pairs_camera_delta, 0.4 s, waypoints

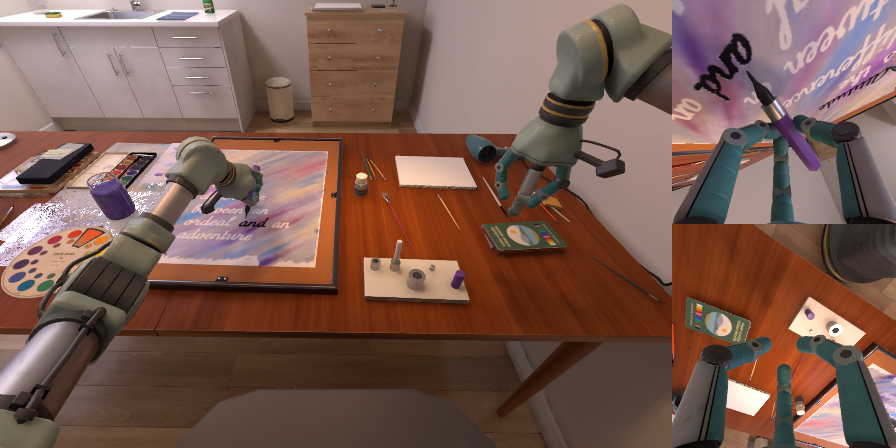R 324 -42 536, 0 74 67, -100 -3 3, 34, tips 0 -25 146, 22 13 147, -22 13 147. L -224 -86 812, 15 15 98, -97 -15 17, 10, tips 0 20 146, 5 -8 143, -6 -8 142. Base. Head 0 42. Camera 1309, 0 -74 -67

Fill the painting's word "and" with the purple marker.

R: position x=-1 y=+0 z=-1 grip=+1 thumb thumb_x=+0 thumb_y=+0 thumb_z=+0 index index_x=+0 index_y=+0 index_z=+0 middle middle_x=+0 middle_y=+1 middle_z=+0 | L: position x=+0 y=-4 z=+2 rotation rx=+0.4 ry=-0.1 rz=-0.1 grip=-10 thumb thumb_x=+0 thumb_y=-23 thumb_z=-13 index index_x=-15 index_y=+15 index_z=-13 middle middle_x=+16 middle_y=+12 middle_z=-12 | base forward=+0 left=+0 turn_left=+0.0
